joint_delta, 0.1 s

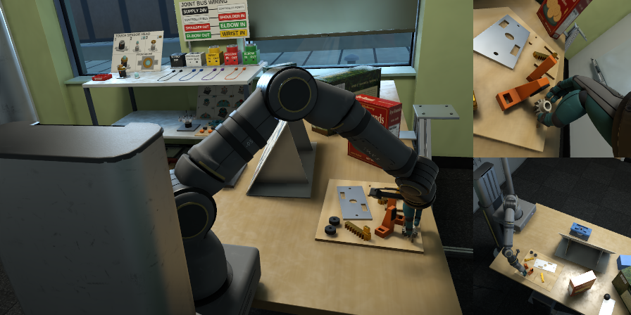R joints 50 45 -15 90 70 36 -97, 384 -414 32, 0 0 -100, 96 -29 0, 33, tips 13 17 104, 20 62 105, 6 62 106. Torso joints 469. Base. Camera -437 -282 586, 86 30 -41, 29 -95 -9

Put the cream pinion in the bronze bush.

R500500500500500500500493t500505500i500495500m500494500 B500500500
